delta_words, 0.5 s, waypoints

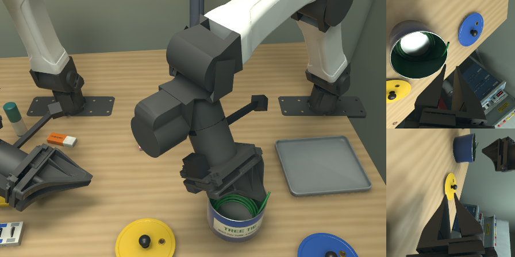R -191 522 390, 87 38 -31, 38 -92 -8, 14. L 97 477 329, 34 84 -41, 62 -53 -58, 18. Camera 1442, 0 71 70, 100 0 0

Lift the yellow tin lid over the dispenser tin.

R right 30 down 16 near 66 tipnear 1 tipleft 2 L down 1 tipaway 0 open 1
